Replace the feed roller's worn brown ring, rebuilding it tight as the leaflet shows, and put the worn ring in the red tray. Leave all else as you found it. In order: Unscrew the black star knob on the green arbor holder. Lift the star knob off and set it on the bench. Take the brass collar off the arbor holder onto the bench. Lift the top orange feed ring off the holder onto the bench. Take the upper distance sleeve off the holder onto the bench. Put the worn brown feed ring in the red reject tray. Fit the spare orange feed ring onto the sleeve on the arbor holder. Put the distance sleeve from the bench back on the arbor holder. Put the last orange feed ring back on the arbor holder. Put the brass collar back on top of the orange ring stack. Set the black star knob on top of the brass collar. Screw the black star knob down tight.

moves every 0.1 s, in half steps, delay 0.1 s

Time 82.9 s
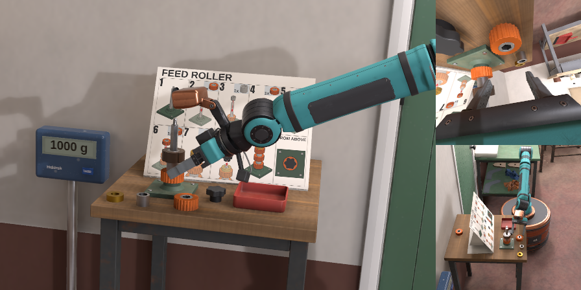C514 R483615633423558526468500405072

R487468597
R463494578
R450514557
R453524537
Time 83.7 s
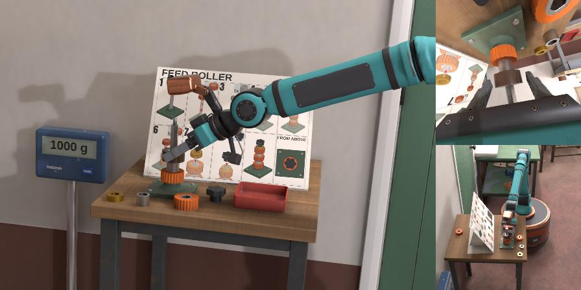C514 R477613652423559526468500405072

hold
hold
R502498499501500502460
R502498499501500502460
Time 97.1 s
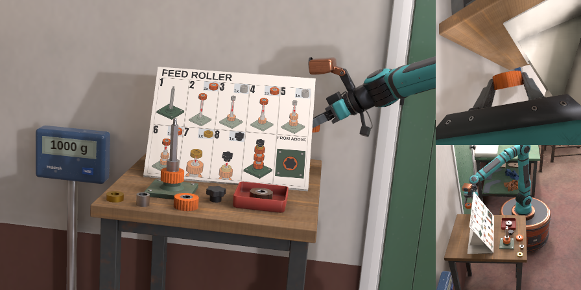C514 R567604720422556529465500406055

R534452358500510500500
R504456351499510498500
R478462351499510498500
R457466353500508500500
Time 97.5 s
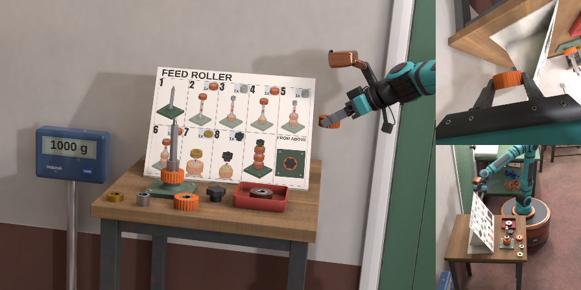C514 R575597700424556534460500409055

R441468358500508500500
R428470362501508502500
R414472370501508502500
R403470379501508502500
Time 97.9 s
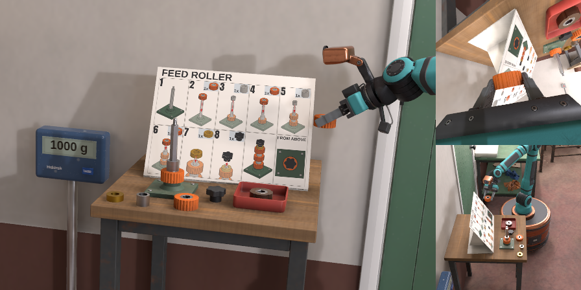C514 R567592678426556537455501411055

R387470392499508503500
R375470406498508501500
R363474425498508501500
R355474442499508503500
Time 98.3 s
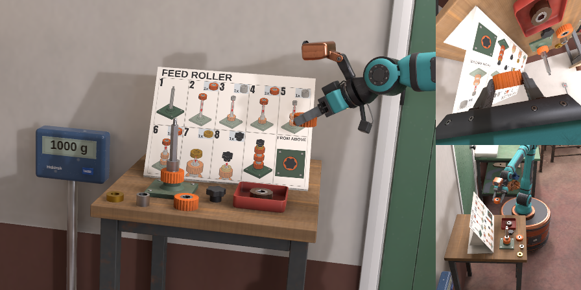C514 R551588661428556541451501413055

R348476461499508503500
R345478474501508502500
R343478486501508502500
R343480490501508502500
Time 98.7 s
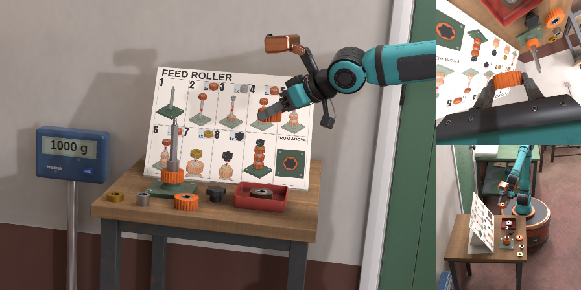C514 R529585654430556544447500415055

R342480495501508502500
R342480496
R344480497501506502500
R348482498501506502500
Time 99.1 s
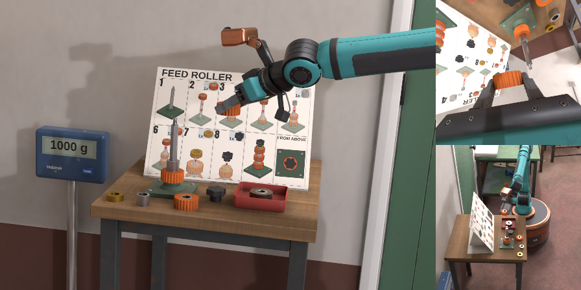C514 R504583653432557547443501418055

R364492497500508503500
R388504498
R424520498
R457528499501502502500
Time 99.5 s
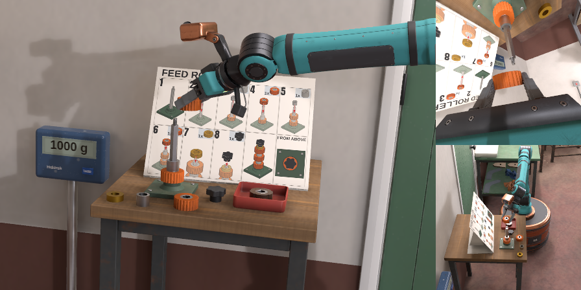C514 R480582653434556550440500420055

R483524500
hold
hold
hold
